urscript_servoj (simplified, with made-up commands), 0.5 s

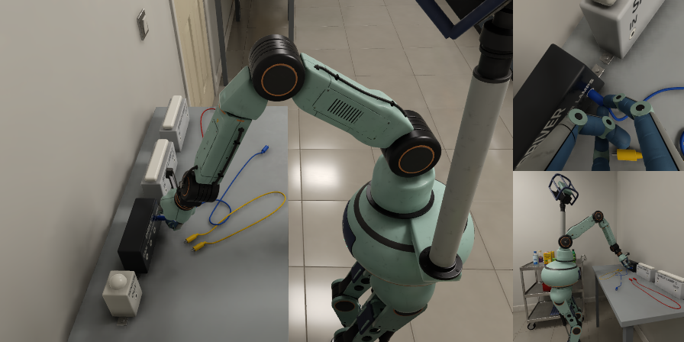R joints -9 44 106 -103 25 -77, 609 -8 53, 53 -32 -78, -84 -13 -52, 22, tips 0 28 102, 10 11 147, -8 12 147. Torso joints 322. Base. Camera 272 828 982, 6 -74 -67, -100 -5 -4
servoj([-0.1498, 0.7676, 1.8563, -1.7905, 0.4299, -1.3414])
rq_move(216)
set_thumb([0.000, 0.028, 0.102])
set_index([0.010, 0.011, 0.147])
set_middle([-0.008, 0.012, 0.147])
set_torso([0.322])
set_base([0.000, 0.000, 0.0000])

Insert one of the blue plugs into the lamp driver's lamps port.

servoj([-0.1466, 0.7652, 1.8995, -1.9032, 0.4421, -1.2249])
rq_move(254)
set_index([-0.002, 0.001, 0.140])
set_middle([0.003, 0.000, 0.141])
